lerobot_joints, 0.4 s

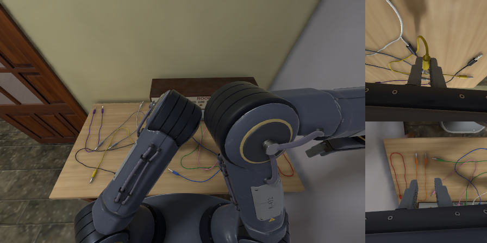R joints -64 45 -144 109 -151 -88 93, 238 -389 383, 10 1 -99, -10 99 0, 29. L joints -54 65 -53 110 -3 32 102, 434 206 95, 7 50 -86, -99 14 0, 12. Torso joints 586. Base. Head 0 52. Camera 47 -1 773, 61 0 -79, 0 -100 0
{"right_j1.pos": -63.6, "right_j2.pos": 44.8, "right_j3.pos": -144.3, "right_j4.pos": 109.1, "right_j5.pos": -151.4, "right_j6.pos": -88.0, "right_j7.pos": 92.5, "right_grip.pos": 26, "left_j1.pos": -53.8, "left_j2.pos": 65.5, "left_j3.pos": -53.4, "left_j4.pos": 110.2, "left_j5.pos": -2.8, "left_j6.pos": 31.8, "left_j7.pos": 101.7, "left_grip.pos": 11, "t1.pos": 586.2, "forward.pos": 0.0, "left.pos": 0.0, "turn_left.pos": 0.0, "pan.pos": 0.1, "tilt.pos": 52.1}

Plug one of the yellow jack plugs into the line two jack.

{"right_j1.pos": -63.6, "right_j2.pos": 44.8, "right_j3.pos": -144.2, "right_j4.pos": 109.1, "right_j5.pos": -151.4, "right_j6.pos": -88.0, "right_j7.pos": 92.5, "right_grip.pos": 26, "left_j1.pos": -56.5, "left_j2.pos": 63.2, "left_j3.pos": -46.5, "left_j4.pos": 108.8, "left_j5.pos": -17.4, "left_j6.pos": 19.4, "left_j7.pos": 87.7, "left_grip.pos": 0, "t1.pos": 586.4, "forward.pos": 0.2, "left.pos": 0.0, "turn_left.pos": 0.0, "pan.pos": 0.1, "tilt.pos": 52.1}
